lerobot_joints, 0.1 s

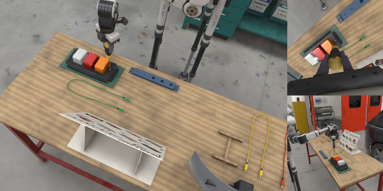R joints 97 104 -79 98 -75 99 -141, 587 -363 225, 0 -1 -100, 58 82 -1, 31. Torso joints 671. Base. Camera 1334 -111 1106, -52 -4 -86, -20 98 8
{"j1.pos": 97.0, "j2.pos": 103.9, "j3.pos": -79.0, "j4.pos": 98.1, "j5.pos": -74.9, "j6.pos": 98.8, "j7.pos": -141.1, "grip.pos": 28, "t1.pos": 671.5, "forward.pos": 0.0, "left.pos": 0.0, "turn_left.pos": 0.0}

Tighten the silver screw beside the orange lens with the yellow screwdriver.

{"j1.pos": 97.3, "j2.pos": 105.8, "j3.pos": -80.9, "j4.pos": 98.0, "j5.pos": -73.2, "j6.pos": 96.8, "j7.pos": -115.2, "grip.pos": 19, "t1.pos": 671.2, "forward.pos": 0.0, "left.pos": 0.0, "turn_left.pos": 0.0}
